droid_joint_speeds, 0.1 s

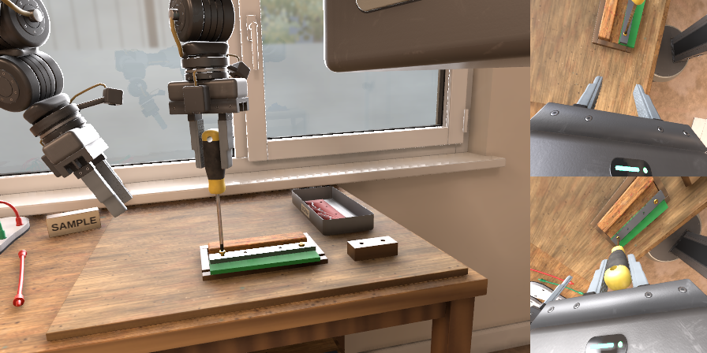R joints 105 -16 -118 77 -62 20 -123, 496 81 941, 1 -1 -100, -79 -61 0, 33. L joints 86 36 -103 79 -63 26 26, 552 216 890, -17 -45 -88, -94 35 0, 56. Torso joints 751. Camera -41 326 1048, 82 -52 -23, -54 -84 -5

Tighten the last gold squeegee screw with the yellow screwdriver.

[-0.20, 0.05, 0.33, -0.16, -0.40, -0.23, 1.80, 0.99, 0.00, 0.01, 0.00, 0.01, 0.00, 0.00, 0.00, 0.49, 0.000]
